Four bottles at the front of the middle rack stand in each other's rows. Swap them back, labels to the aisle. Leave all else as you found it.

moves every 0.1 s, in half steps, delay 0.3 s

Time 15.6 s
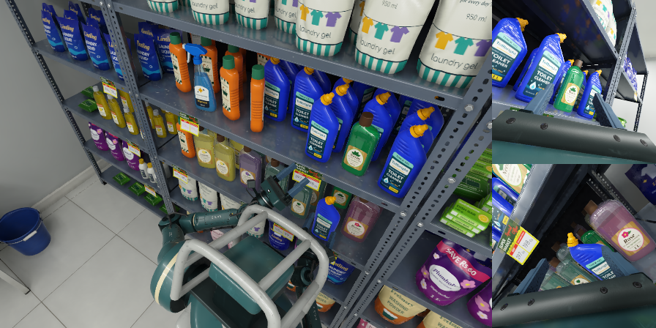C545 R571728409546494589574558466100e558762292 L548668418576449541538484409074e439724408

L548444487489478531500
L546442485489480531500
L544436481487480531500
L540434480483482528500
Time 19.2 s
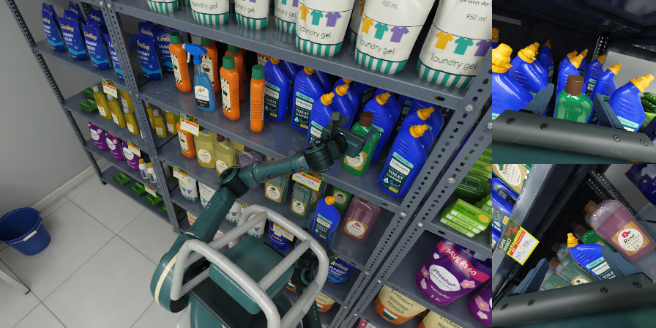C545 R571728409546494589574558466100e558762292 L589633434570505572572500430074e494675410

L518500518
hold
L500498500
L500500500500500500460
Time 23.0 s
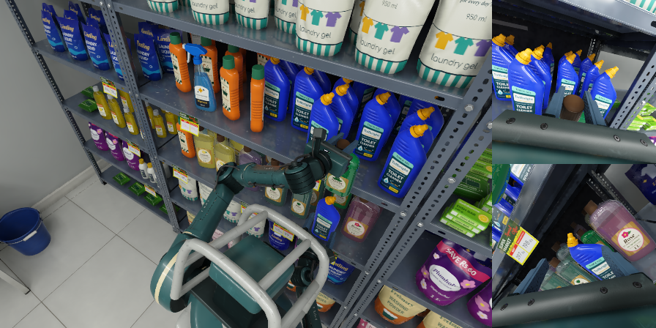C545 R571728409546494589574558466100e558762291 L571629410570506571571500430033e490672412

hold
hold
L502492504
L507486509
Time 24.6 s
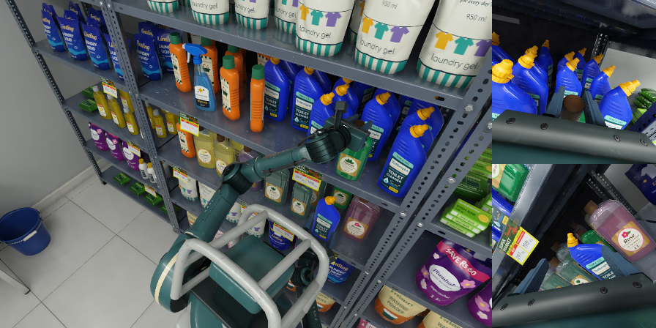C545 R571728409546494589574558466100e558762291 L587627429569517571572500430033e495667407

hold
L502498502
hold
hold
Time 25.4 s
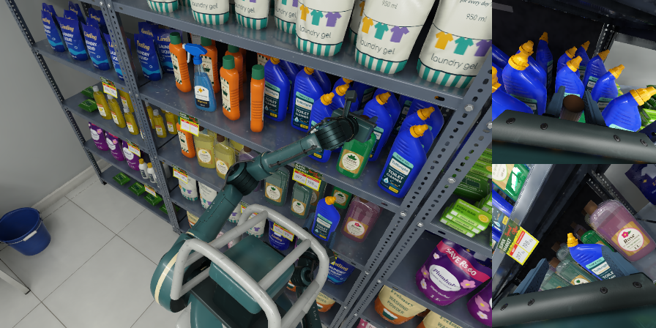C545 R571728409546494589574558466100e558762291 L591627434568524570572500430033e498665405

hold
hold
L498498498
L498502498
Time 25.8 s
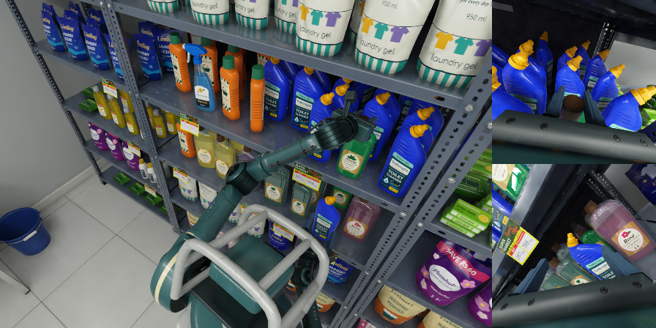C545 R571728409546494589574558466100e558762291 L591628434568524570572500430033e498665405

L498506498498500500500
L500506498
L500506498
L498506498
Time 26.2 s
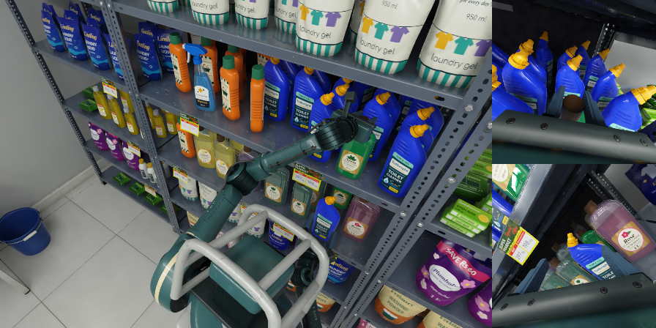C545 R571728409546494589574558466100e558762291 L591629434568524570572500430033e498666405

L498498498
hold
L502498500
hold
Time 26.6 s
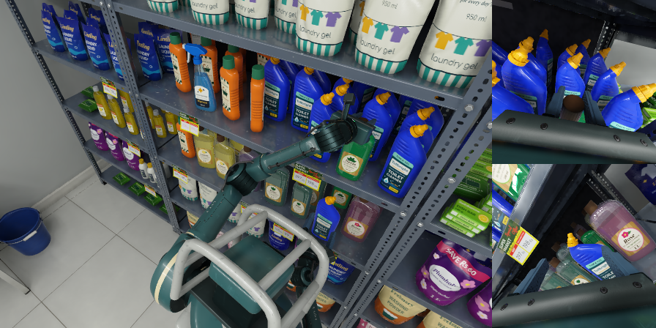C545 R571728409546494589574558466100e558762291 L590629434568524569572500430033e498666406

hold
hold
L500500500500500500520
hold
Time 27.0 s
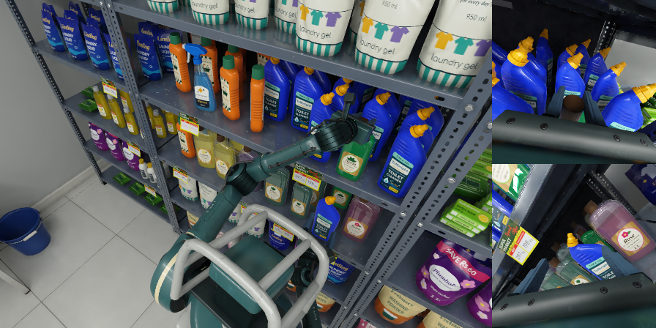C545 R571728409546494589574558466100e558762291 L591630434568524569572500430033e498666406

hold
L500500500
hold
L498504502504498496500
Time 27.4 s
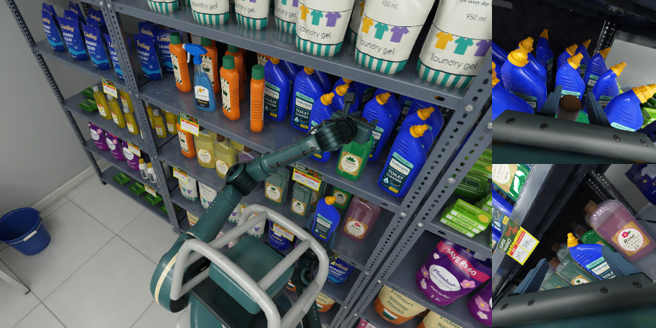C545 R571728409546494589574558466100e558762291 L591629434568524569572500430053e498666406

L498508504511496491500
L499512506513496489500
L499512506513496487500
L499510506513494487500
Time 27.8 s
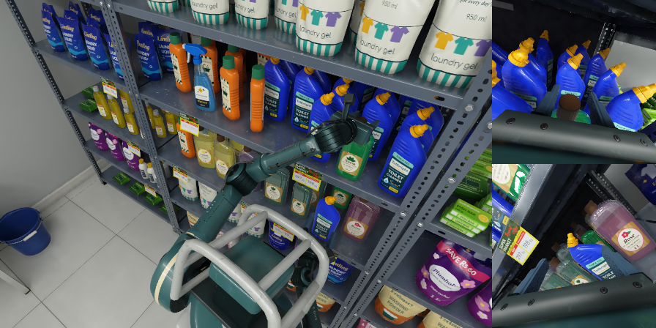C545 R571728409546494589574558466100e558762291 L590630434568520571572500431053e497668407

L497510506513494489500
L500506502509496493500
hold
L500500500
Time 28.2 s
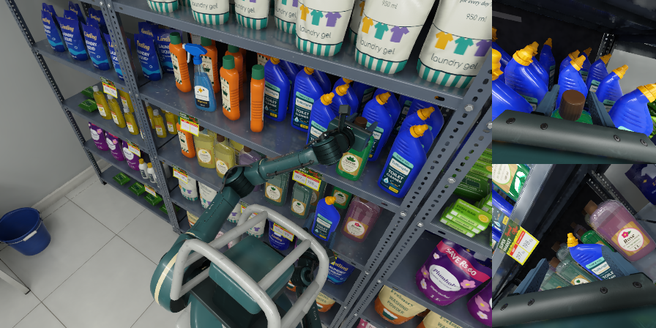C545 R571728409546494589574558466100e558762291 L590632435566507575575500434053e495673409

hold
hold
L500500500
L500500500500500500460
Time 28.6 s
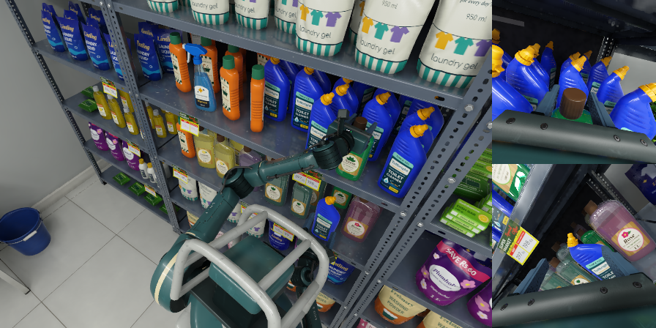C545 R571728409546494589574558466100e558762291 L590633435566505575575500434053e495674409

L500500500500500500460
L500500500500500500460
L500500500500500500460
L500500500500500500490
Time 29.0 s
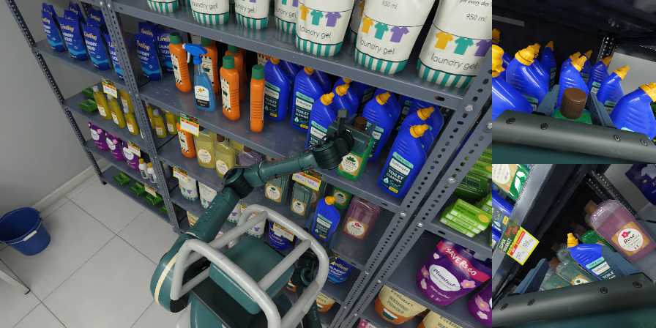C545 R571728409546494589574558466100e558762291 L590633435566505575575500434043e495674409

L502500498500500500490
L500500498500500500490
hold
L500500500
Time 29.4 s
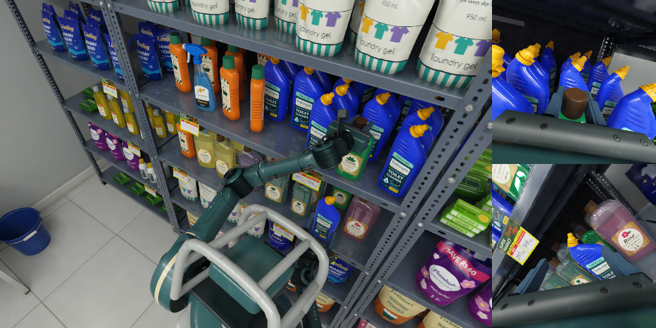C545 R571728409546494589574558466100e558762291 L590633436565505575576500434035e495674409

hold
hold
hold
hold
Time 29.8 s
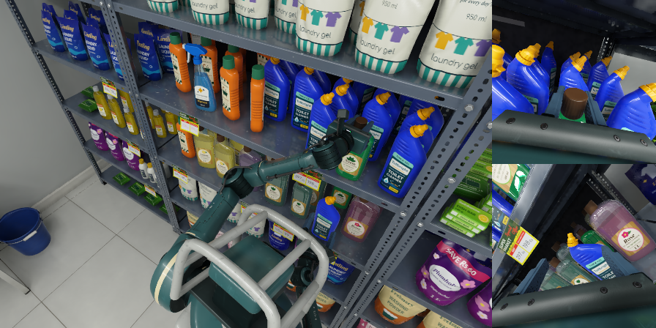C545 R571728409546494589574558466100e558762291 L590633436565505575575500434035e495674409

L502488498
L500478498
L497474494
L489480489
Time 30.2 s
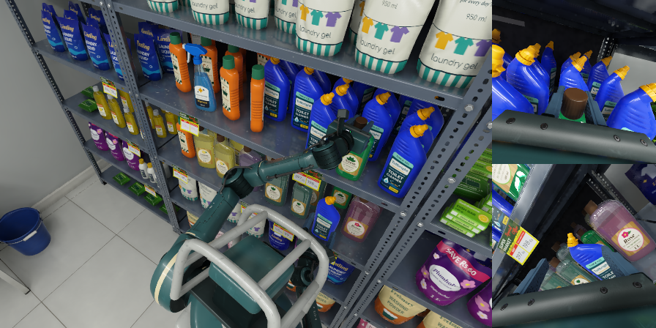C545 R571728409546494589574558466100e558762291 L590632436565506575575500434035e495674409

L482488478
L473492467
L465494454
L456496443
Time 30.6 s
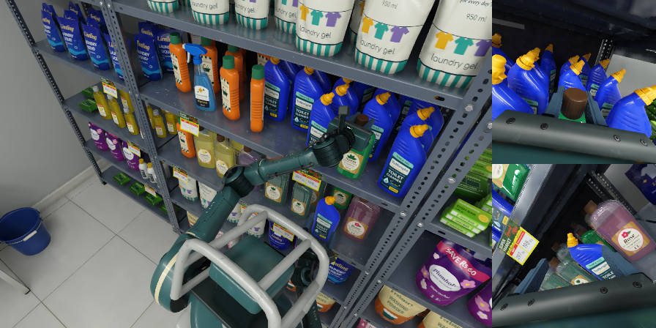C545 R571728409546494589574558466100e558762291 L589629433565505575575500434035e495672409

L450498436500500500500
L451498434
L454496441
L463496450
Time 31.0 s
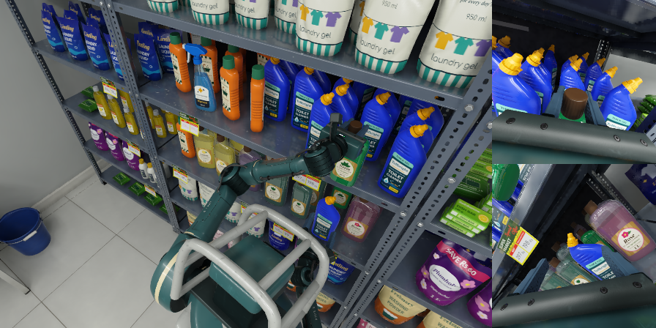C545 R571728409546494589574558466100e558762291 L580629422566505575575500434035e492672410

L472498461
L481498474
L489498487
L496498496
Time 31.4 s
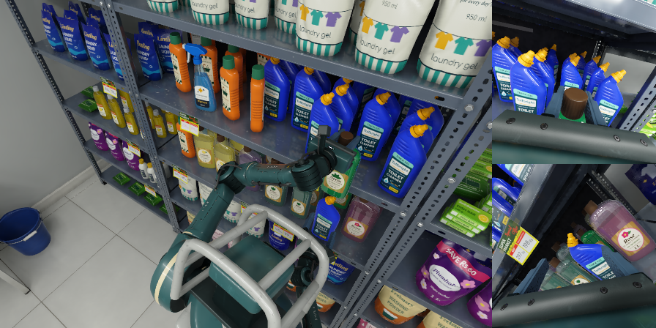C545 R571728409546494589574558466100e558762291 L572629412566505575575500434035e490670411

hold
hold
hold
R497490512500498500500
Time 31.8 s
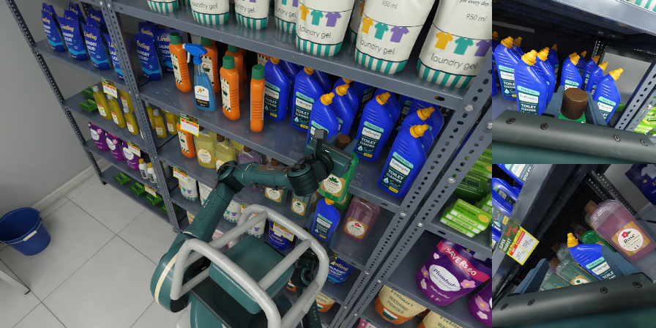C545 R571728409546494589574558466100e558762291 L571629410566505575575500434035e490670411

R497482526500496500500
R502484534500496500500
R512494537
R517498534
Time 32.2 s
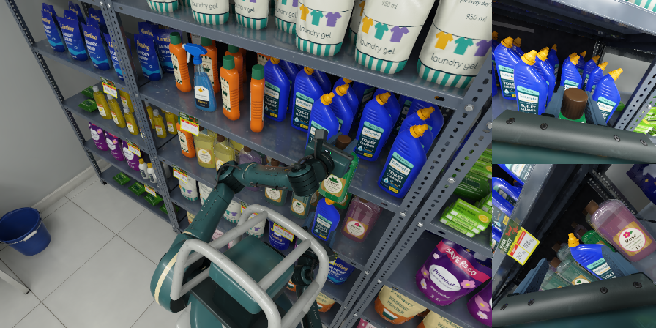C545 R571726411544493589575558467100e559761294 L571629410566505575575500434035e490670411

R515500530
R508500517
R503500506
hold
